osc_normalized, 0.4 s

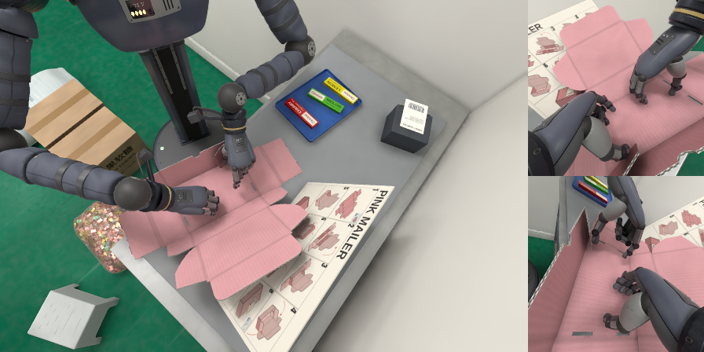R 487 -90 875, 1 0 -100, 27 96 0, 51, tips 15 16 124, 21 82 125, 4 81 125, -12 83 121, -27 85 109. L 452 26 898, 9 -26 -96, -100 2 -9, 46, tips 13 -5 123, 15 -89 124, 6 -44 74, -10 -40 66, -22 -39 59. Camera 716 -47 1617, -28 21 -94, 44 90 7

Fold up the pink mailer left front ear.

[0.000, 0.000, 0.000, 0.000, 0.000, 0.000, -0.12, 0.000, 0.000, 0.000, 0.000, 0.000, 0.000, 0.000, 0.000, 0.000, 0.000, 0.000, 0.000, 0.000, 0.000, 0.000, 0.215, 0.460, 0.145, 0.000, 0.000, 0.000, 0.01, 0.000, 0.000, 0.000, 0.000, 0.000, 0.000, 0.000, 0.000, 0.000, 0.000, 0.000, 0.000, 0.000, 0.000, 0.000]
